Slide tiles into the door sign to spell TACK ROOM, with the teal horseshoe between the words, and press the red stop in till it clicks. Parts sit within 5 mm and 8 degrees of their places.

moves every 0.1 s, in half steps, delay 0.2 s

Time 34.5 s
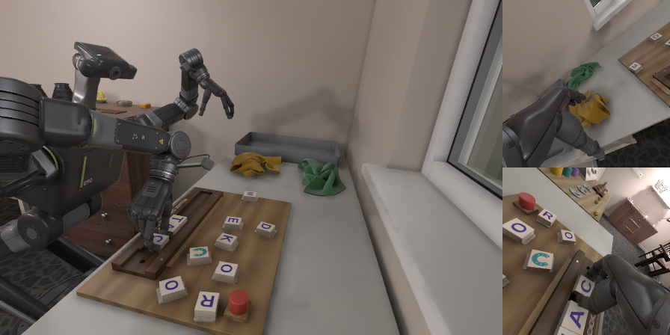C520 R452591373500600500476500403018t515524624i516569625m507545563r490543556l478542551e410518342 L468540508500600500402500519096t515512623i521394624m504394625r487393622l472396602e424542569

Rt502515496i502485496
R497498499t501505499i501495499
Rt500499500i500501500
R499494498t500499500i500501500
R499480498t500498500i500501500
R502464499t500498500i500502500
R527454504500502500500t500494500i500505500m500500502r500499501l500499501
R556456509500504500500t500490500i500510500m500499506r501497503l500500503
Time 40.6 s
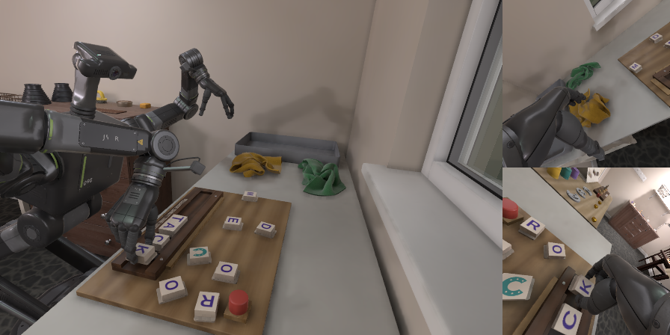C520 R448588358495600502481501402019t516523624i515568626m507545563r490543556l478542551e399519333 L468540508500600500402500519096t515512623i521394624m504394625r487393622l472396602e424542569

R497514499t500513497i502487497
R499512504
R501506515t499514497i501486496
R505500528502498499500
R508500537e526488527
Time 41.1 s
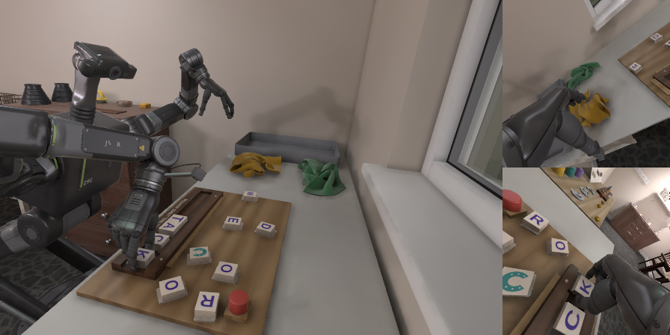C520 R449591359495600501482501402019t516523624i515568626m507545563r490543556l478542551e401520333 L468540508500600500402500519096t515512623i521394624m504394625r487393622l472396602e424542569

R508500544
R509500546t500516496i503484496
R507500540i503483496
R506500532t500517496
R502500518
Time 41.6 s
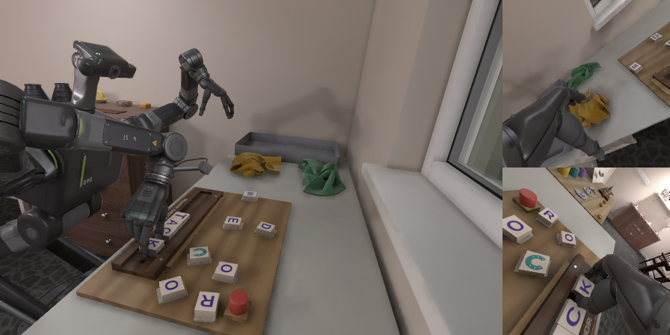C520 R451591370495600502483501402019t516523624i515569626m507545563r490543556l478542551e407518340 L468540508500600500402500519096t515512623i521394624m504394625r487393622l472396602e423542569

Rt499516496i502482495
Rt499515496
R498502501t499514497i502483496
hold
Rt500510498i502488497
R496500501t500503499i501496499
Rt500499500i500501500
R497498499t500499500
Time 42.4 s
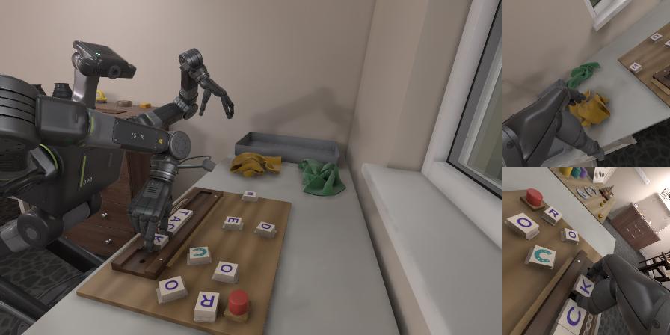C520 R452591372495600502483501402019t515523624i515570626m507545563r490543556l478542551e409518342 L468540508500600500402500519096t515512623i521394624m504394625r487393622l472396602e423542569

R497496499t500498500i500501500
R497482497t500498500i500502500
R501466497500498500500t500494500i500507500m500499502r500499501l500499501
R523454493499488498500t499490500i500511500m500499506r500499502l500500503
R548454486501476496500t499492500m500498507r500498506l500499504
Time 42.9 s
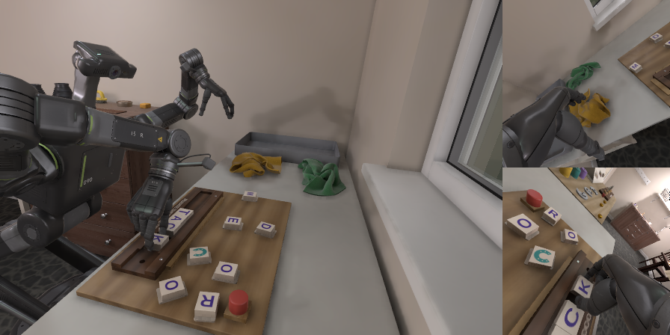C520 R452588372495600502483501401025t515519624i514573626m507545563r490543556l478542551e408517342 L468540508500600500402500519096t515512623i521394624m504394625r487393622l472396602e423542569

R573468478500468494500t500496500m500499507r500499504l501497504e504500505
R589488475500462494500m499500505r501497504l501498505e513508506
R589510475498462494500m499501504r500498504e520518504
R575524478498466494500r500499503e521522501
R544530486498476494500l500500502
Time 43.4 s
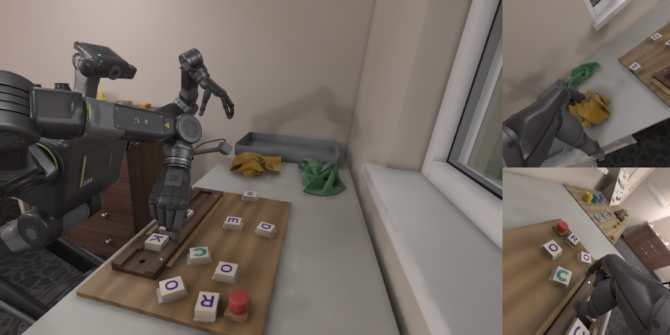C520 R471582367498600501511501401036t515512624i515582626m506543573r490539563l478539558e409517343 L468540508500600500402500519096t515512623i521394624m504394625r487393622l472396602e424542569

R519530494499486496500r500501501
R504520499r500501501
R499508498r500501501
Rr500500501
Rr500500501
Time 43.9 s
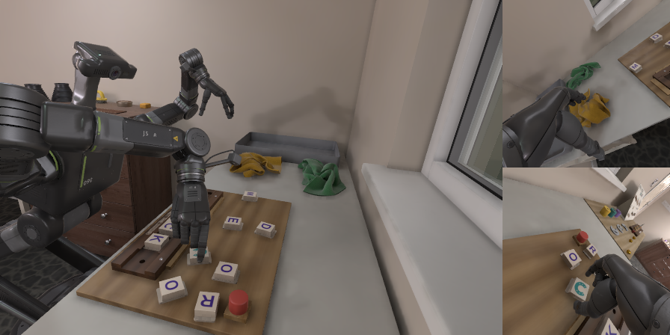C520 R478588365500600500523500403036t515512624i515582626m506544574r490540565l478539560e412521342 L468540508500600500402500519096t515512623i521394624m504394625r487393622l472396602e424542569

hold
R497510499t500506500i501495500
R496528501t500511500i501489500
R496532501t500512500i500488500
R497516499t500503500i500495500
Rt501510498i501489497m500500499r500500499l501500499
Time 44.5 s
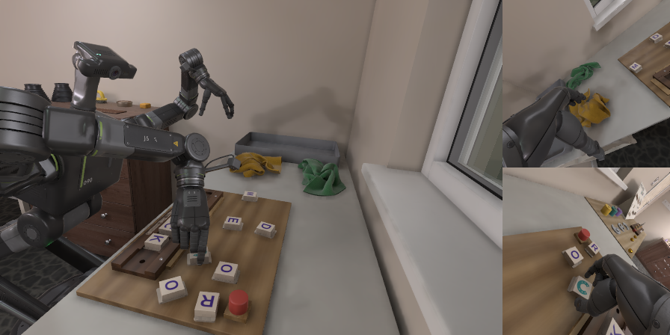C520 R477593366500600500523500403022t515521624i515573626m506544574r490540566l478539560e413523342 L468540508500600500402500519096t515512623i521394624m504394625r487393622l472396602e424542569

Rt502524493i503475492m500500497r500500497l501500497
Rt504537486i506463485
Rt504539484i506462483m500500497r500500497l501500497
R497490499i507463484m500500497r500500497l501501497
R497472499t503535486i506466486m500500497
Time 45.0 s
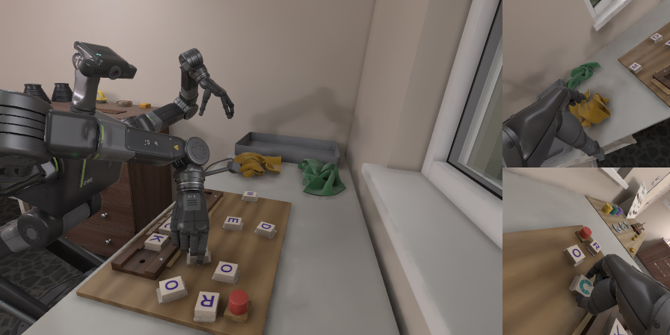C520 R477593366500600500523500403017t516524624i515568625m506544571r490540563l479539557e413523342 L468540508500600500402500519096t515512623i521394624m504394625r487393622l472396602e424542569

R497460499500486500500t502531489i505470489m500500497r500500497l500500498
R496458499501460497500t502526492i504473491m500500497r500500497l500500498
R489464497502440499500t502522494i502477493m500500497l500500498
R481470494500432500500t503519495i501479494m500500497r500501498l500501498e440520438
R477478493499430498500t503518496i501482495
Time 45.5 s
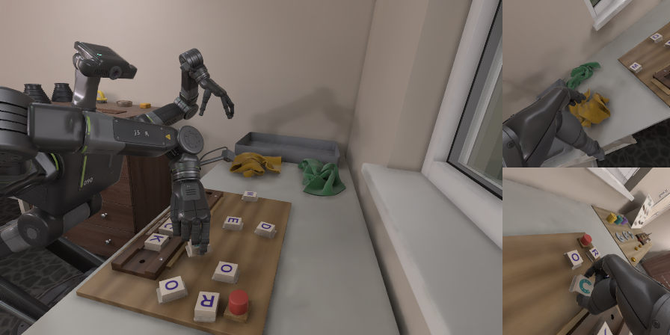C520 R476585366500600501546501411017t514524624i517569625m506544566r490540559l479540553e406521336 L468540509500600500402500519096t515512623i521394624m504394625r487393622l472396602e424542569

R472484492499428498500t503516496i501484496m500501498r500501499l500501499
R470488491500428500500r500501499l500501499
R468492492500428500500e426540448
R468496492500428500500t501517496r499501499l500501499e429540456
R468498492500428500500t501518495i502482495r499501499
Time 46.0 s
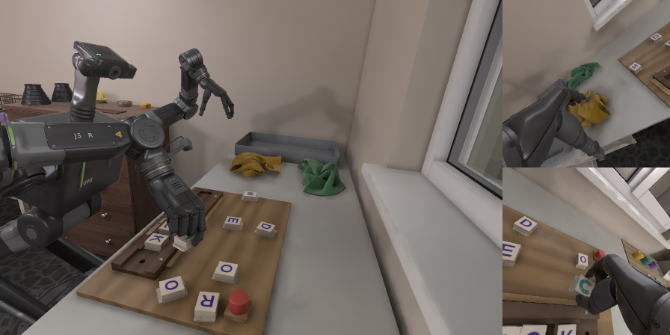C520 R470582364500600500590500456018t516524624i515569625m506545563r490541557l478541551e388530321 L468540508500600500402500519096t515512623i521394624m504394625r487393622l472396602e424542569

R468498492502428499500
R468500492502428499500r500501499
R468498492500428500500t501519495
R468498492500428500500
R468498492500428500500
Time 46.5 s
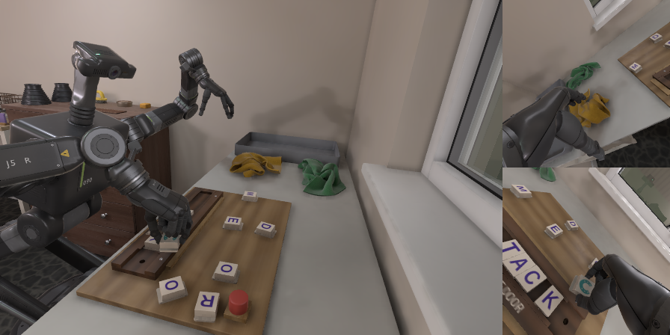C520 R462582362500600500598500519018t516524624i515569625m506545563r490542556l478542551e373542313 L468540508500600500402500519096t515512623i521394624m504394625r487393622l472396602e424542569

R468498492500428500500e484516495
R468500492500428500500e493508498
R468504492500428500500
R470506493500426500500
R473510494500426500500
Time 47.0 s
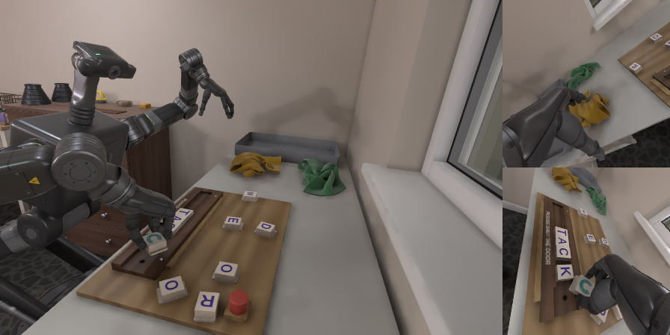C520 R454582359500600500567500574018t515524624i515569625m506545563r490543556l478542551e369547311 L468540508500600500402500519096t515512623i521394624m504394625r487393622l472396602e424542569

R477516495500438500500
R484524497500456500500
R491522499500474500500
hold
hold
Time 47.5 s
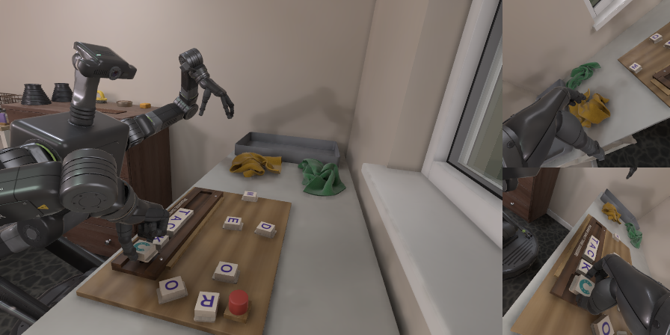C520 R449587358500600501525499597018t515524624i515569625m506545563r490543556l478542551e373549312 L468540508500600500402500519096t515512623i521394624m504394625r487393622l472396602e424542569

hold
hold
hold
R499498503
hold
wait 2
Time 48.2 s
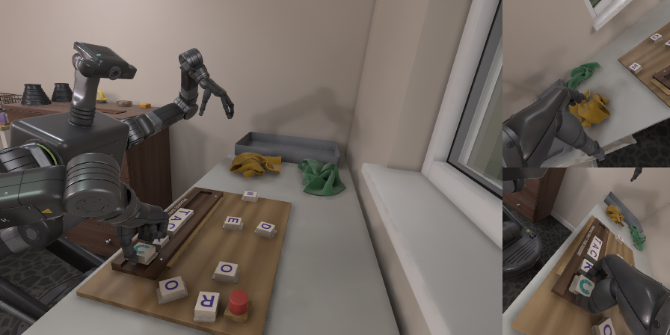C520 R449587358500600501525500597018t515524624i515569625m506545563r490543556l478542551e374549312 L468540508500600500402500519096t515512623i521394624m504394625r487393622l472396602e424542569

R496500501499498498500
R494502500
R494508500500498500500
R496512501
R498514501
R499512503e501498502
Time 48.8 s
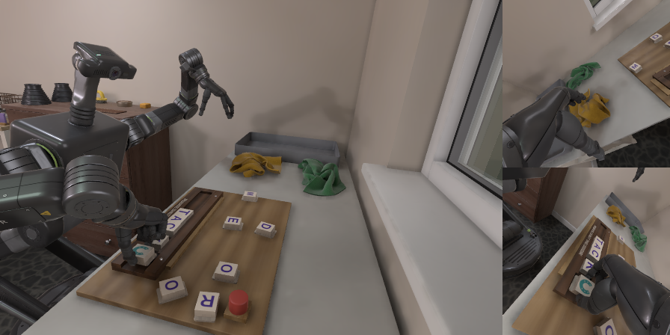C520 R448589358500600500523500597018t515524624i515569625m506545563r490543556l478542551e373550311 L468540508500600500402500519096t515512623i521394624m504394625r487393622l472396602e424542569

R501506510e506494504
R503500522t500518495i503481494e512490504
R507500534
R509500541
R509500546t502522494i503480494
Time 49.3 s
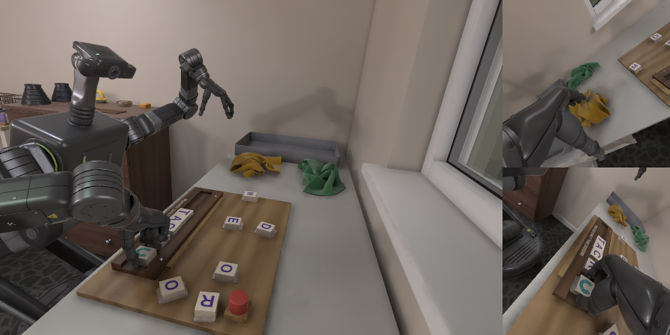C520 R449591362500600500523500597018t515524624i515569625m506545563r490543556l478542551e375548312 L468540508500600500402500519096t515512623i521394624m504394625r487393622l472396602e424542569

R508500544t502525493i503478493
R507500535500502500500i503477492
R504500526
R502498514i503477493
hold
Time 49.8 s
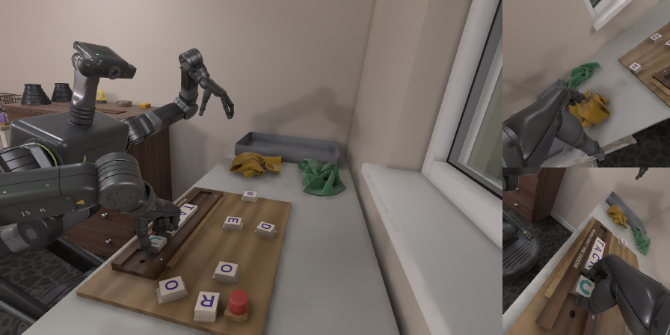C520 R452591372500600500524500597018t514523624i515568625m506545563r490543556l478542551e380546313 L468540508500600500402500519096t515512623i521394624m504394625r487393622l472396602e424542569

R498500501
Rt503523493i504479493
Rt503521494i504480494
Rt501511498i501490498
R498498501t499500500i499500500
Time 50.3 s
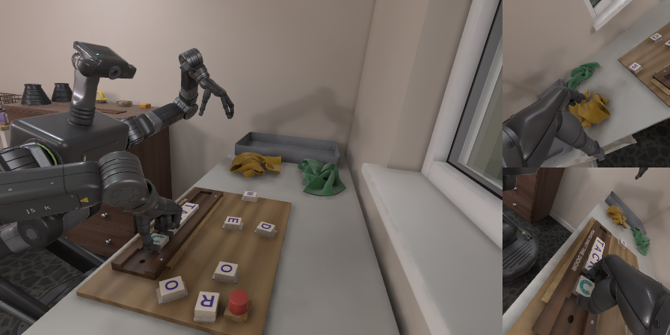C520 R452591373500600500524500597018t514524624i516569625m506545563r490543556l478542551e381546314 L468540508500600500402500519096t515512623i521394624m504394625r487393622l472396602e424542569

Rt500499500i499501500
R497496499t500499500i500501500
R497488499t500498500i500502500
R498474501t500498500i500502500
R504456494499510498500t501496500i500504500m500499504r500500503l500499503e497484503
R513440483499526498500t501498500m500498507r500499503e490478503
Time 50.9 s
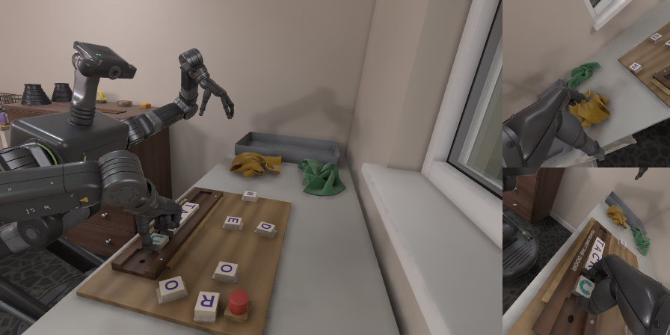C520 R452590372500600500524500597022t514521624i515571625m506545563r490543556l478542551e381546314 L468540508500600500402500519096t515512623i521394624m504394625r487393622l472396602e424542569

R529444465500544500500m500498508r500498507l501498506e485482501
R545468445500558500500m500500506r500499504l500499503e487490500
R555488431500566500500m500501504r500499503e489494499
R560496428500568500500m500500502r500500502l500500502e494494500
R562496427500570500500m500500502
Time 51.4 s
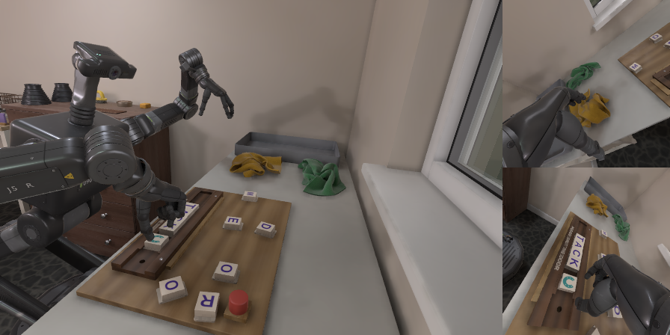C520 R459579364500600500555500583026t515518624i515575626m506543572r490541562l478540556e377542314 L468540508500600500402500519096t515512623i521394624m504394625r487393622l472396602e424542569

R560498428499570498500r500500502
R561498429499568498500r500500502l501500501
R562498427499568498500r500500502e523478511
R559502430497566499500l500500501
R555510436497562499500l500499501
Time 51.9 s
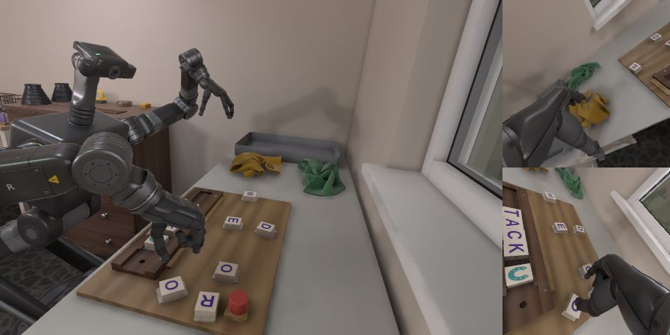C520 R476579345500600501593500536026t515518624i515575626m506543574r490541565l478540558e380539315 L468540508500600500402500519096t515512623i521394624m504394625r487393622l472396602e424542569

R543520450497548499500
R525528468500526500500
R510522486500510500500
R501512497
R498500501497500499500
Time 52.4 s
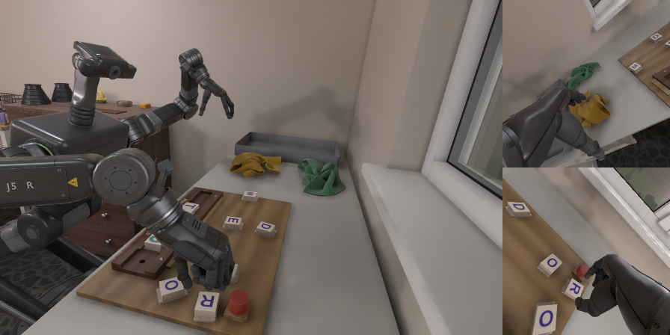C520 R487583332500600501600500496026t515518624i515575626m506543574r490541566l478539559e385538317 L468540508500600500402500519096t515512623i521394624m504394625r487393622l472396602e424542569

hold
hold
R498508507
R496516512
R497524509
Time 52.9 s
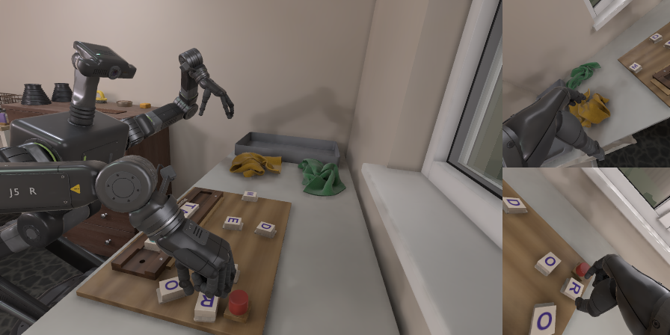C520 R487584332500600500600500495026t515518624i515575626m506543574r490541566l478539559e385538317 L468540508500600500402500519096t515512623i521394624m504394625r487393622l472396602e423542569

R497526503
R498530501
R498526501
R498520501
Ri500503500
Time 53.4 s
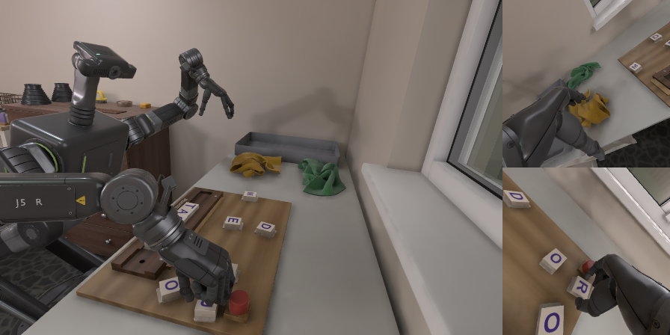C520 R486591333501600500600499496025t515518624i515573625m506543574r490541566l478539559e385540316 L467539508500600500402500519096t515512623i521394624m504394625r487393622l472396602e424542569

Ri500504500
Ri500505500
Ri500506500
Rt501505500i500497500
R502502499t500505500
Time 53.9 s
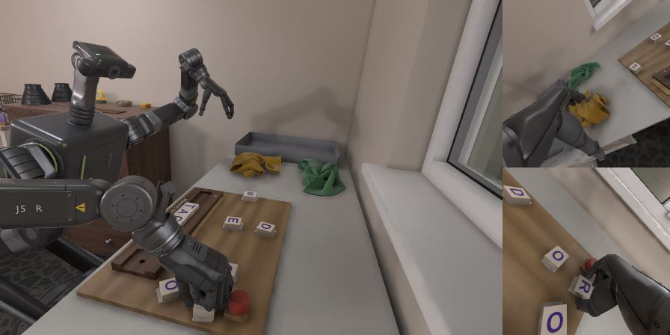C520 R486593333501600500600499496024t515518624i515572625m506543574r490541566l478539559e385541316 L467540508500600500402500519096t515512623i521394624m504394625r487393622l472396602e424542569

Rt500505500
Rt500501500i500501500
R498488501t501517497i501487497m500500499r500500499l501500499
R498470501t503531490i504473490m500500497r500500497l501500497
R490450508500486500500t504538485i505464484
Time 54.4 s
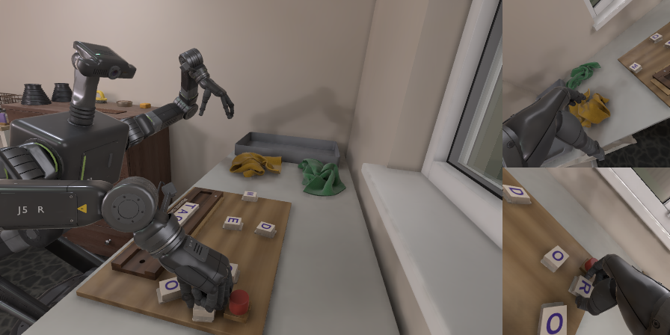C520 R486593333500600500600500496019t515522624i516569625m506543574r490541566l479539559e385541316 L468540508500600500402500519096t515512623i521394624m504394625r487393622l472396602e424542569

R472440518500460500500t504533487i505467486m500500497r500500497l501500497
R451448531500440500500t503532488i503467487m500500497r500500497l501500498
R434470543500428500500t504529489i503469488m500500497l501500498e468516487
R426488550500424500500t503527491i503472490m500500497r500500497l500500498e468520487
R424496550500424500500t504524493i501475492m500500497l500500498e472516490
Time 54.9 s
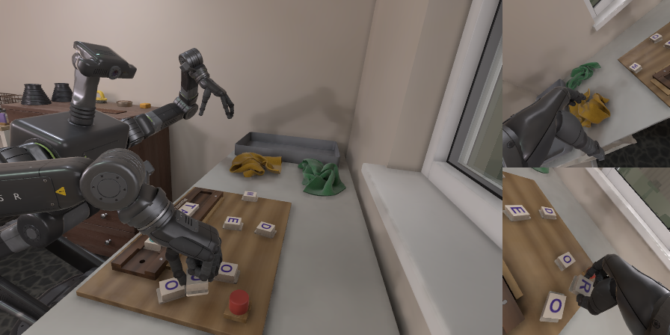C520 R478582339500600500595500532016t514525624i518569625m506543569r490540561l480539555e380542314 L467540508500600500402500519096t515512623i521394624m504394625r487393622l472396602e423542569

R422500551501424502500t504522494i502477493m500500497r500501497l500500498
R423498553501424502500t503520495i503479494m500500497l500501498
R423502553501424502500t502518496i503481495r500501498
R424508550501424502500t501517496i502483496m500501498r499501498
R436516542501436502500t501516496i502484496l500501499
